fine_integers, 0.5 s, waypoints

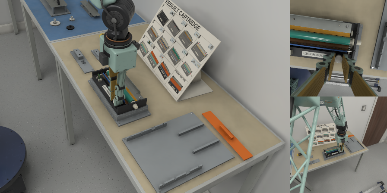R 574 -486 77, 0 0 -100, 0 -100 0, 22. Base. Camera 197 -1220 818, 43 62 -66, 86 -50 8
57399,-48606,7686,31415,3,-28,2203,0,0,0

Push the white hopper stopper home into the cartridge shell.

57483,-48641,6116,31407,2,-12,0,-1,0,-1
